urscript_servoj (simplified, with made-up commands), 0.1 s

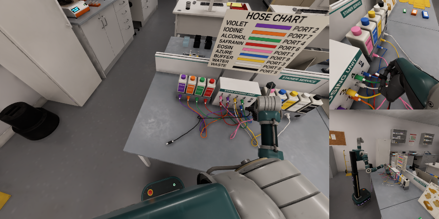R joints -13 33 39 102 14 -88 103, 356 -598 931, 53 2 -85, -46 -83 -31, 2, tips 20 34 106, 19 57 107, 6 46 62, -10 43 56, -22 42 51. Torso joints 806. Base. Head -15 56. Camera 119 -24 1515, 54 -14 -83, -26 -97 0
servoj([-0.2191, 0.5832, 0.6768, 1.7795, 0.2399, -1.5330, 1.8049])
rq_move(250)
set_thumb([0.020, 0.034, 0.106])
set_index([0.019, 0.057, 0.107])
set_middle([0.006, 0.046, 0.062])
set_ring([-0.010, 0.043, 0.056])
set_little([-0.022, 0.042, 0.051])
set_torso([0.806])
set_base([0.000, 0.000, 0.0000])
set_head([-0.2618, 0.9784])

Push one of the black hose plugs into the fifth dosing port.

servoj([-0.1589, 0.6073, 0.6465, 1.6336, 0.2182, -1.4434, 1.8096])
rq_move(255)
set_thumb([0.021, 0.050, 0.097])
set_index([0.022, 0.041, 0.097])
set_little([-0.021, 0.042, 0.051])
set_base([0.000, 0.000, 0.0002])
